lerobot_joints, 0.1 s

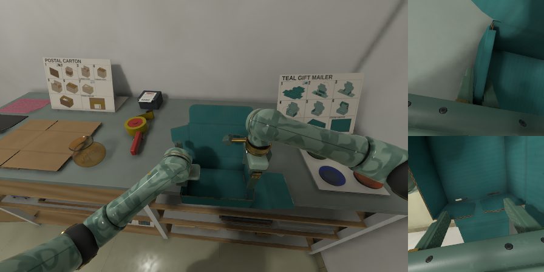R joints 78 31 -81 103 113 -113 14, 451 -116 940, -2 1 -100, 100 5 -2, 89. L joints 30 16 -44 112 53 -124 91, 465 103 869, 42 1 -91, 2 -100 0, 10. Torso joints 349. Base. Head 5 43. Camera 144 7 1390, 72 6 -69, 9 -100 0
{"right_j1.pos": 77.7, "right_j2.pos": 31.1, "right_j3.pos": -80.8, "right_j4.pos": 102.5, "right_j5.pos": 112.6, "right_j6.pos": -113.3, "right_j7.pos": 14.4, "right_grip.pos": 81, "left_j1.pos": 30.1, "left_j2.pos": 16.2, "left_j3.pos": -44.1, "left_j4.pos": 111.6, "left_j5.pos": 53.3, "left_j6.pos": -123.5, "left_j7.pos": 91.0, "left_grip.pos": 9, "t1.pos": 348.8, "forward.pos": 0.0, "left.pos": 0.0, "turn_left.pos": 0.0, "pan.pos": 5.1, "tilt.pos": 43.4}

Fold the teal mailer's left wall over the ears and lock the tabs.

{"right_j1.pos": 77.6, "right_j2.pos": 31.0, "right_j3.pos": -80.9, "right_j4.pos": 102.4, "right_j5.pos": 112.6, "right_j6.pos": -113.3, "right_j7.pos": 14.3, "right_grip.pos": 81, "left_j1.pos": 29.9, "left_j2.pos": 16.7, "left_j3.pos": -43.5, "left_j4.pos": 112.1, "left_j5.pos": 53.9, "left_j6.pos": -123.6, "left_j7.pos": 90.8, "left_grip.pos": 4, "t1.pos": 348.9, "forward.pos": 0.1, "left.pos": 0.0, "turn_left.pos": 0.0, "pan.pos": 5.1, "tilt.pos": 43.4}
